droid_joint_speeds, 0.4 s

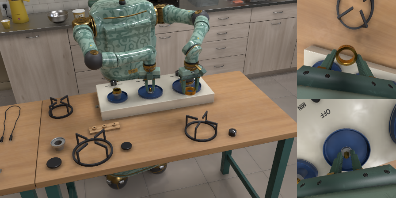R joints 86 12 -96 107 -134 103 89, 363 12 88, 0 0 -100, 43 90 0, 24. L joints 105 19 -110 68 133 -93 67, 576 131 159, 0 -1 -100, -11 -99 1, 58. Torso joints 354. Base. Camera 1706 -597 947, -77 34 -53, 43 90 -4

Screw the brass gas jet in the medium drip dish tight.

[0.26, -0.04, -0.27, 0.00, 0.34, -0.37, -1.81, 0.78, 0.00, 0.00, 0.00, 0.00, 0.00, 0.00, 0.00, 0.58, 0.000, 0.000, 0.000, 0.000]
